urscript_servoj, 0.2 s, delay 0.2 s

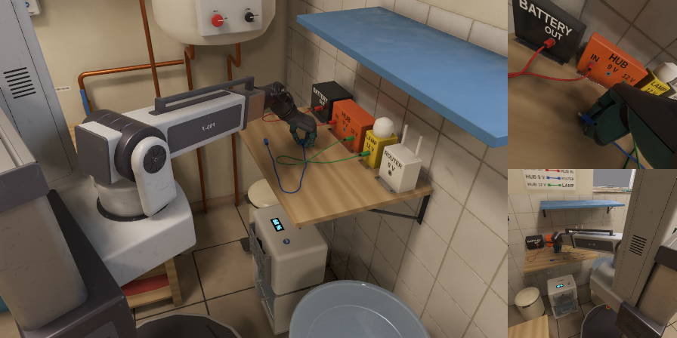R joints -16 79 75 -29 -52 63, 689 121 16, 7 10 -99, 84 -54 0, 10, tips 16 36 122, 21 63 123, 4 60 123, -12 54 120, -27 72 108. Torso joints 699. Base. Camera -158 -670 722, 51 64 -58, 77 -63 -2
servoj([-0.2729, 1.3772, 0.075, -0.5092, -0.9015, 1.1045])
rq_move(227)
set_thumb([0.016, 0.036, 0.122])
set_index([0.021, 0.063, 0.123])
set_middle([0.004, 0.060, 0.123])
set_ring([-0.012, 0.054, 0.120])
set_little([-0.027, 0.072, 0.108])
set_torso([0.699])
set_base([0.000, 0.000, 0.0000])

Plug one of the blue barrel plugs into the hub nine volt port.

servoj([-0.2715, 1.3833, 0.074, -0.5025, -0.9076, 1.0985])
rq_move(255)
set_thumb([0.020, 0.065, 0.107])
set_index([0.020, 0.047, 0.118])
set_middle([0.004, 0.051, 0.119])
set_ring([-0.012, 0.057, 0.120])
set_little([-0.027, 0.073, 0.108])
set_base([0.000, 0.000, -0.0001])
